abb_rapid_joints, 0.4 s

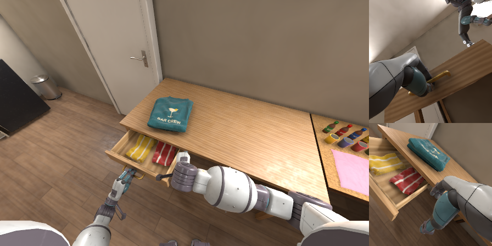R joints 30 30 -71 126 -5 -96 77, 400 14 833, 0 -1 -100, 100 -7 0, 100, tips 21 -2 153, 30 118 155, 6 118 155. L joints -13 16 7 73 -17 67 33, 428 317 719, 88 -40 -25, -22 10 -97, 0, tips 20 -49 152, 28 -60 152, 7 -58 151. Torso joints 569. Base. Head 0 49. Camera 103 2 1547, 66 0 -75, 0 -100 0
T_ROB_R: MoveAbsJ [29.5,30.5,-71.4,126.5,-4.9,-96.0,76.5], vmax, fine, tool0;
T_ROB_R: g_MoveTo 100.2;
T_ROB_R: Set_thumb [21.1,-2.4,153.2];
T_ROB_R: Set_index [29.9,117.9,154.6];
T_ROB_R: Set_middle [5.9,118.5,154.6];
T_ROB_L: MoveAbsJ [-13.3,15.8,6.7,73.0,-16.9,67.0,33.5], vmax, fine, tool0;
T_ROB_L: g_MoveTo 0.0;
T_ROB_L: Set_thumb [20.0,-48.6,152.3];
T_ROB_L: Set_index [28.3,-60.2,152.3];
T_ROB_L: Set_middle [6.6,-58.3,151.0];
Set_torso [569.3];
Set_base [0.0,0.0,0.0];
Set_head [0.1,48.6];

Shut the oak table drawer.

T_ROB_R: MoveAbsJ [29.3,30.6,-71.4,126.3,-4.7,-95.7,76.6], vmax, fine, tool0;
T_ROB_R: g_MoveTo 99.9;
T_ROB_R: Set_thumb [21.0,-1.9,153.1];
T_ROB_R: Set_index [29.8,118.0,154.6];
T_ROB_R: Set_middle [5.9,118.4,154.9];
T_ROB_L: MoveAbsJ [-9.1,14.9,4.6,71.8,-18.1,63.3,33.1], vmax, fine, tool0;
T_ROB_L: g_MoveTo 0.3;
T_ROB_L: Set_thumb [24.7,-77.1,140.2];
T_ROB_L: Set_index [29.0,-47.4,146.4];
T_ROB_L: Set_middle [6.9,-56.9,149.8];
